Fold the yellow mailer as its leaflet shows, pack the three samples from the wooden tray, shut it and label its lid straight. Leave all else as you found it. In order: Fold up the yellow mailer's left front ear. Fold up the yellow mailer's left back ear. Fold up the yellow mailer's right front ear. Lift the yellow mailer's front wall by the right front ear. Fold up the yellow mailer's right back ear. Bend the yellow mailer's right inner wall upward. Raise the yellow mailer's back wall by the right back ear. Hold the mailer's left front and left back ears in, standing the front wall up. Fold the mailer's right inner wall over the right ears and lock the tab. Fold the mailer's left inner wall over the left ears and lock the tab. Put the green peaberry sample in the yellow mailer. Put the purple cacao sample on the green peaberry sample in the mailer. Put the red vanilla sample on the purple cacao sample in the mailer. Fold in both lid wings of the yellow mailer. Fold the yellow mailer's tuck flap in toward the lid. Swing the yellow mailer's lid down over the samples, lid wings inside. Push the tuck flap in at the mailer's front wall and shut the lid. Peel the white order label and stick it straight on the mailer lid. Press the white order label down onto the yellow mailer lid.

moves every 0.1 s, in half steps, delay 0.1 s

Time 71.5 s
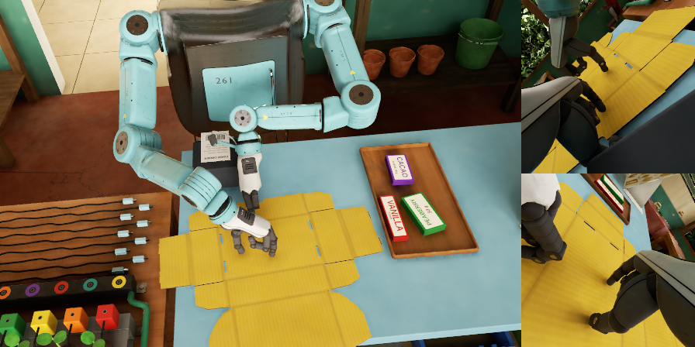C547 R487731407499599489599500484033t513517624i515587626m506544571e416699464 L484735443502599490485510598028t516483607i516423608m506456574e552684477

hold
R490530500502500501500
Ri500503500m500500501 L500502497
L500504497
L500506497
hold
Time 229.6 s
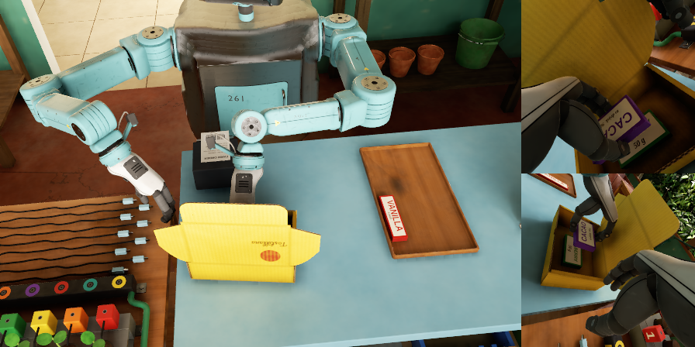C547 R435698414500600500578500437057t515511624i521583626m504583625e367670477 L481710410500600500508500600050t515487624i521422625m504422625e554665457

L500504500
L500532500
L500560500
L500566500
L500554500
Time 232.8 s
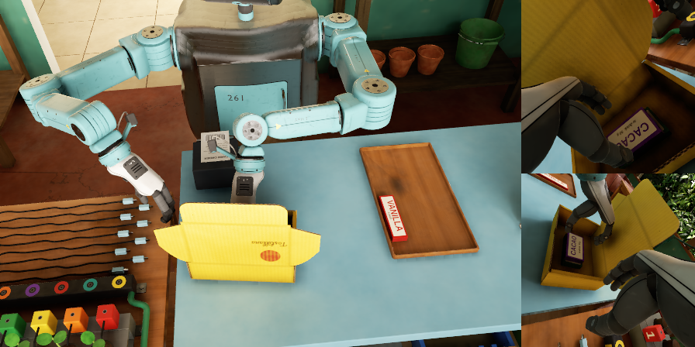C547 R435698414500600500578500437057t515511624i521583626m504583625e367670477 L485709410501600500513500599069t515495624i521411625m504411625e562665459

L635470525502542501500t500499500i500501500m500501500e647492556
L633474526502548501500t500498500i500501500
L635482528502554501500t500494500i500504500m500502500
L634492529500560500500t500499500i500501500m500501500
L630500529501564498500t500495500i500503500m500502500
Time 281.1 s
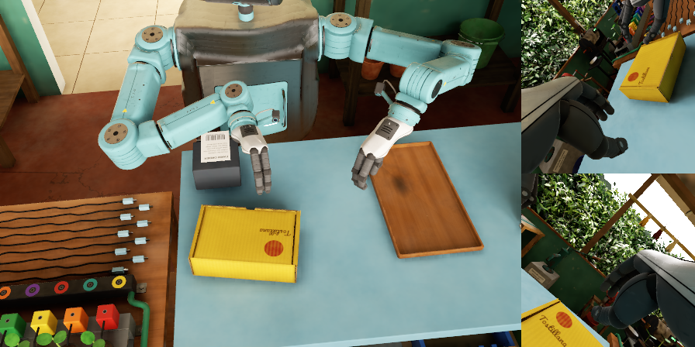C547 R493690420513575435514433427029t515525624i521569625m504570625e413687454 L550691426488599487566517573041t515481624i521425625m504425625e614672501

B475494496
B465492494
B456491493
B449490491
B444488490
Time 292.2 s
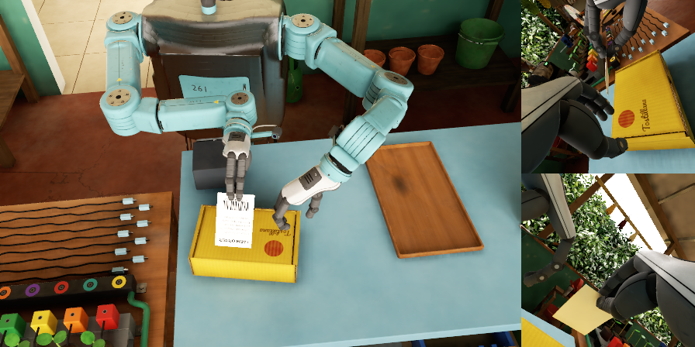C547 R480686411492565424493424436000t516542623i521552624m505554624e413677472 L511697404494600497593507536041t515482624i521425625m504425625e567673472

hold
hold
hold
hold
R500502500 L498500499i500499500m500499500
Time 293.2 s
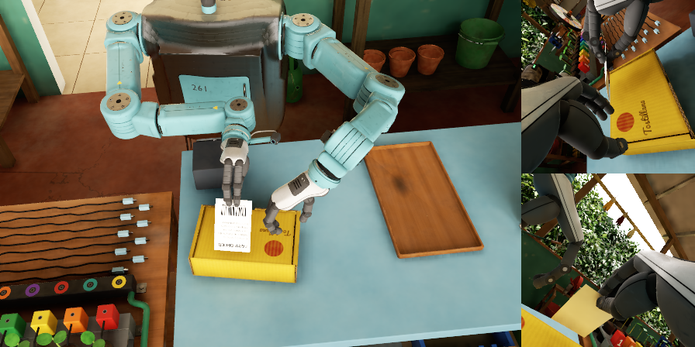C547 R478692410493565424487424436000t516542623i521552624m505554624e411682473 L505700402502600500596498527043t515482624i521424625m504424625e556671465

R497526500 L462518488503516485500t500501500m500499500
R502524514 L460518491503512490500
R505528528e503512502 L459518495502508494500
R504532532503500500500 L462520502
R504536530506500499500e503530507 L462520505500502500500
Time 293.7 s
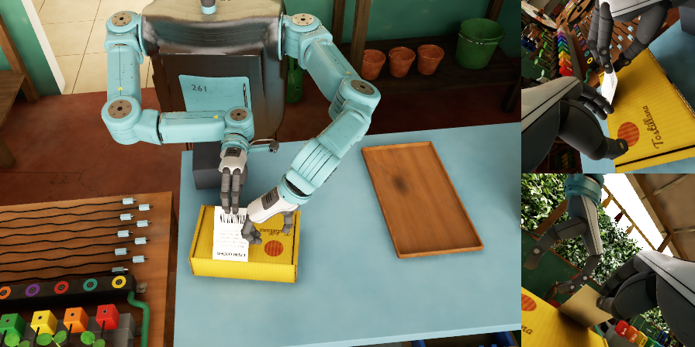C547 R477700414493565424486424437000t516542623i521552624m505554624e411687473 L495705400512599502598488516045t515483624i521423625m504423625e544670461

R503540527507500497500e503542512 L462520505
R502540521508500499500e503538512 L462518505499500502500
R502540518508500499500e503528510 L462518505499500504500
R502540514507500500500e503520507 L465520504
R501526508 L478520504499500504500
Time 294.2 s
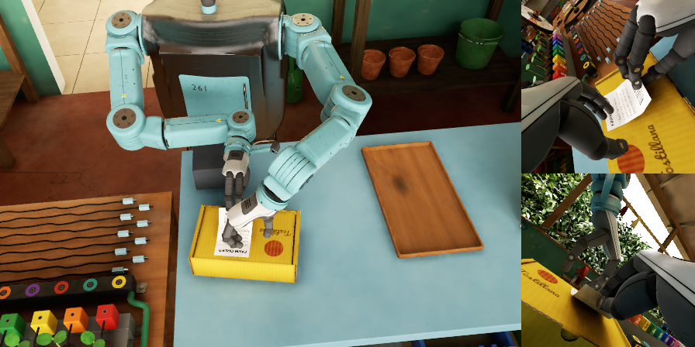C547 R478710420494570429485429432000t516542623i521552624m505554624e411695476 L485710401510599502598490515045t515483624i521423625m504423625e540674460

R500510503503500500500 L492518504
L500518503499500504500
L502518501499500504500
L503518500498500506500
L504522501500500507500
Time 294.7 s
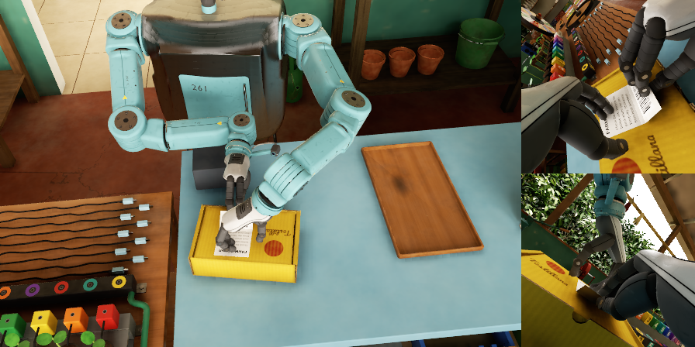C547 R478713421494571430485430430000t516541623i521552624m505554624e411696476 L483714402506600500599494515044t515483624i521424625m504424625e542677461

L506526502500500507500
L506530502502500504500
L504530501503500500500i500498501
Lm500497502
Li500497501
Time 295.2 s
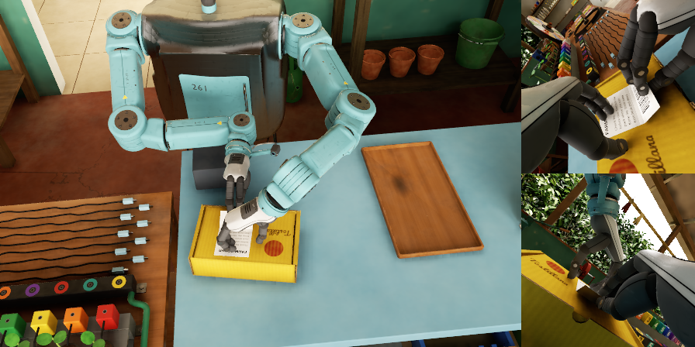C547 R478713421494571430485430430000t516541623i521552624m505554624e411696476 L482714402499600499599501515043t515483624i521425625m504425624e544679461

hold
Li500496501m500496502
R501498498t501504499i500496499m500499500 L504530501t500500501
R500496497t500501500i500499500m500499500 L504532501m500495503
R501494496t500499500i500501500m500501500 Li501495502
R499494494t500499500i500502500m500502500
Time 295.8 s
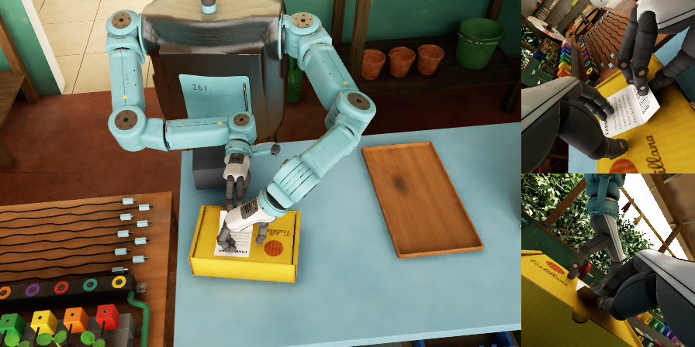C547 R478712421494571430485430430000t516540623i521553625m505554624e411695476 L483714402499600499599501515043t515483625i521424625m504424625e544679462

R499494494t500501500i500500499m500500499 Li501495501m500495502
R499494494t500501499i500501500m500501500 Lt500501500m500494502
R500496497t500496499i500505500m500505500 Li500494500
R499498502t500493500i500508501m500506501
R501498506t500493500 Lm500494502
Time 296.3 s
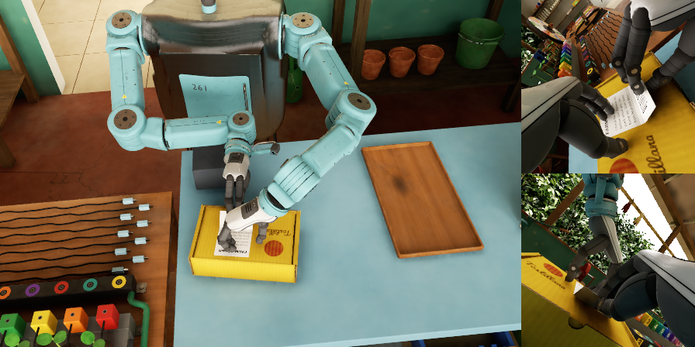C547 R478711420494571430485430430006t516536623i521556624m505558624e411695476 L483714402498600499599502515043t515482625i521424626m504424625e544679462

R501498508t499494500i500505501m500503501 L502534501t500502500m500493502
R503498510t499496500m500503501 Li500494500
R503498512t499497500i500502500 Li500493500
R502498514
R502500511t499500500i500501500 Lt500502500m499492502
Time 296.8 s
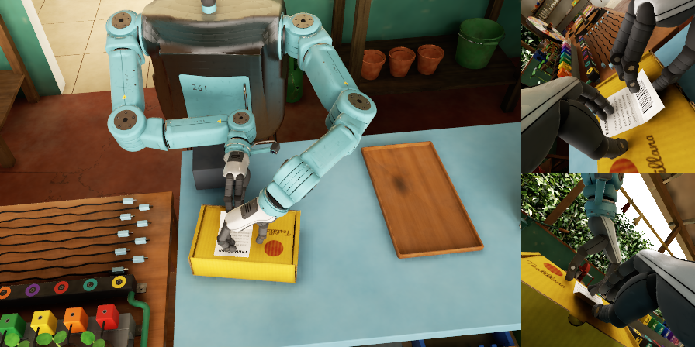C547 R478711422494571429485430431020t515528624i521563625m505563625e411695476 L483714402499600499599501515044t515483624i521423625m504424625e544679462

R499504504t500502500i500501500m500501500
R499504504
R500500510t500500501i500502500m500502500
R502498521t500499500 Lt501503501i501496501m500492503
R504498522t500499500
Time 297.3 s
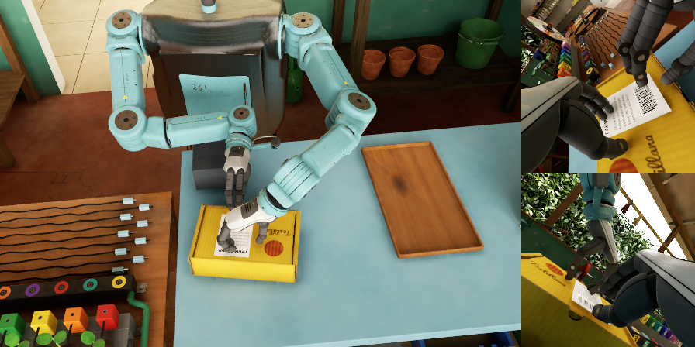C547 R479710426494571430485430431021t515529625i521565625m504565625e412696476 L483714402499600499599501515044t515483624i521422625m504424625e544679462

Lm500491503
hold
Lt501504500i501497501
L502534501
hold
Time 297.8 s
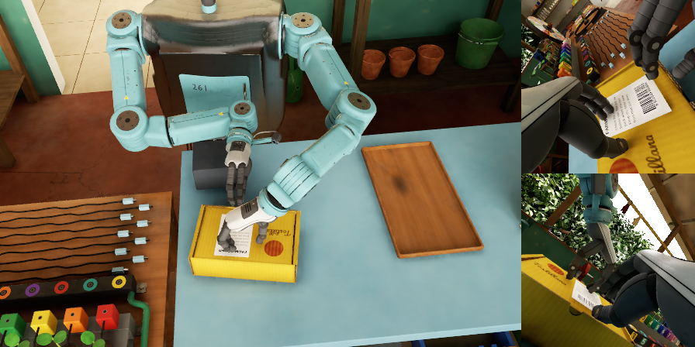C547 R479710428494571430485430430022t515528624i521565625m504565625e412696477 L483714402498600499599502516045t515483624i521422626m504424625e544679462

Lt500503500
Li500497500
hold
Lm500490502
Li500498500
R499504494 Lm500490503
hold
R500498500502498501500t500499500i500501500m500501500 L502532501503502492500m500490503
R502476514509490504500 L500526500505500479500
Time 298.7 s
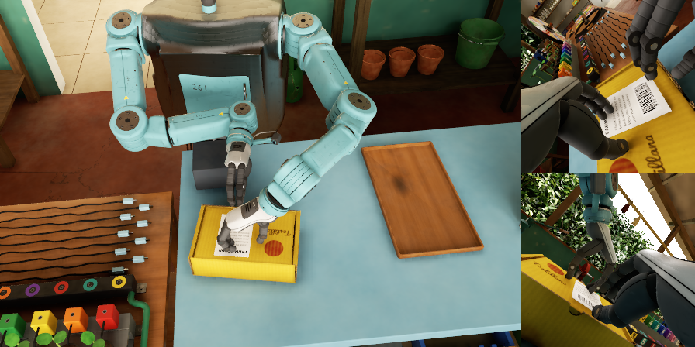C547 R479710428494571430485430430022t515528624i521565625m504565625e412696477 L483714402499600499599502516046t515484624i521422625m504424625e545679462

R499452526517482507500t500498500i500502500m500502500 L496518502509500467500m500489503
R485444524523476509500i500502500e460454481 L497518510509500467500t500499500
R468450514524476507500t500498500i500502500m500502500e442448481 L501520523507502476500m500491503e492486497
R450458501525478506500t500497500i500503500m500503500e424460490 L504524532507502480500
R433464491528478505500e410476499 L506524533506502482500t500499500m501492502
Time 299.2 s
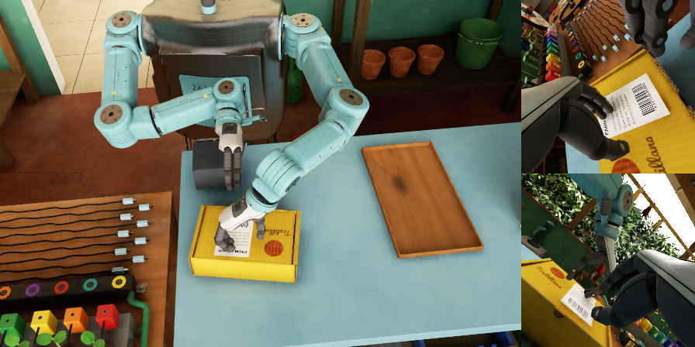C547 R475699434501582442503442418027t515526624i521568625m504568625e400686473 L482713404516599501597484516049t515485624i521421625m503421625e541673460

R423468484529478504500t500496500i500504500m500504500e404480507 L506524533506502485500i501500500
R422470481528478503500t500498500i500502500m500502500 L508526533507502487500m502493502
R425468481528480503500t500495500i500504500m500505500 L508526533505500489500i501500501m502494502
R430470484525480503500 L508526533507500490500m502495502
R455482490516488502500 L510526531507502490500m502496502
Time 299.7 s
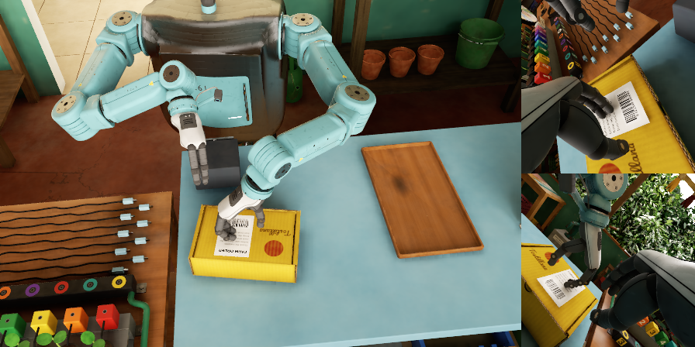C547 R455690431507593465521465409038t515520624i521573625m504574625e377681477 L483713411522598501596478516048t515485624i521423625m504420625e545673461

R483496496i500501500 L510524531507502490500
L510526531m501496502
R502502497500500500500 L510526531507502490500i501497500m501497502
L508524533
L510518531i501497500m501497502
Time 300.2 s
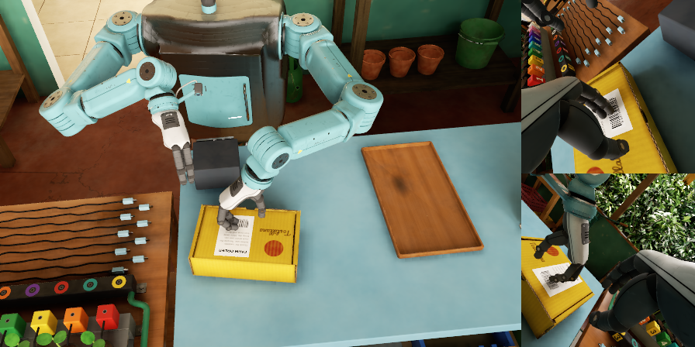C547 R451689431508595470525469408042t515519624i521575625m504576625e375681477 L484713418525597502596475516047t515485624i521424625m504422625e549674463

L514484522503502502500i501497500
L525448510501500513500i501497500
L551430497499500519500i500499500m500501500
L581436489499500519500m499503498e558480529
L598446486498500516500t500495500i499503500m499505498
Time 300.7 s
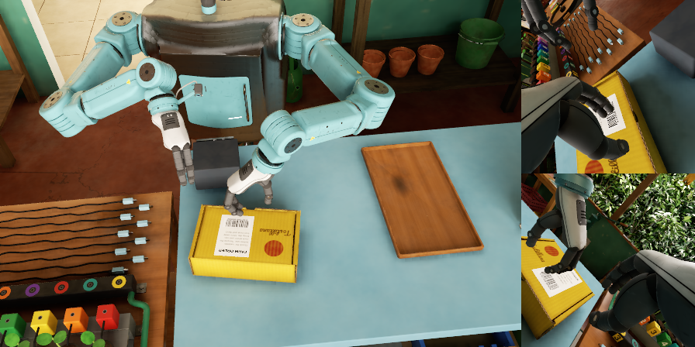C547 R451689431508595470525469408042t515519624i521575625m504576625e375681477 L492703421515599502598484515049t515485624i522421625m505420627e560671468

L604450486498500516500t500499500i499502500m499502499
L604452486497500518500t500497500i500502500m500502500
L595456487498500516500t500501500m500501500
L560472491499500509500m501500500
Lm500499500
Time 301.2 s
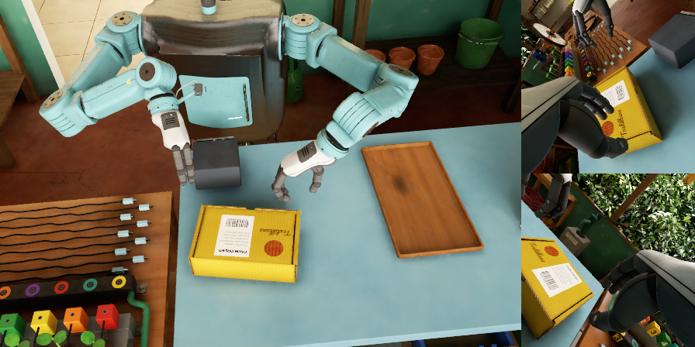C547 R452689430508595470525469408042t515519624i521575625m504576625e375681477 L517690417500600500599500516044t516482624i521423625m504423625e571670475

hold
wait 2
R500500500
hold
R500498503
hold
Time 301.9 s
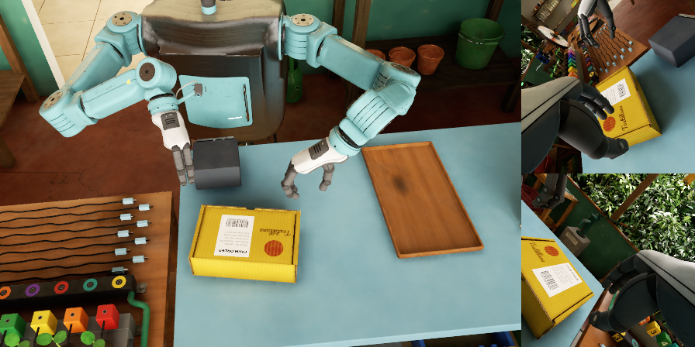C547 R452689431508595470525469408042t515519624i521575625m504576625e375681477 L517690417500600500599500515045t515483624i521423625m504423625e571670475

R500500503
hold
hold
hold
hold
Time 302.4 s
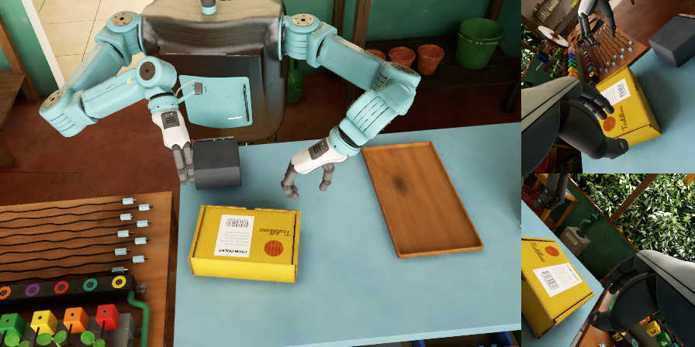C547 R452689431508595470525469408042t515519624i521575625m504576625e375681477 L517690417500600500599500515045t515483624i521423625m504423625e571670475

hold
hold
hold
hold
hold
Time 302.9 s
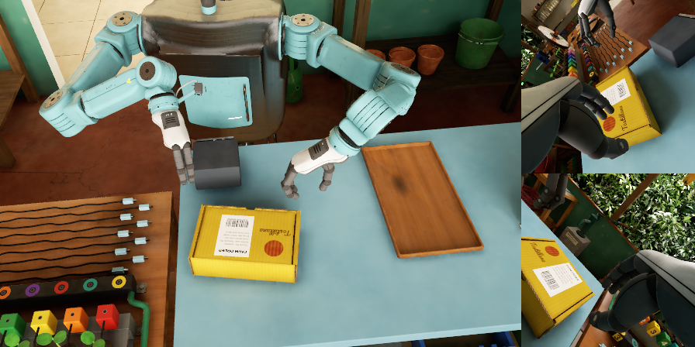C547 R452689431508595470525469408042t515519624i521575625m504576625e375681477 L517690417500600500599500515045t515483624i521423625m504423625e571670475

done
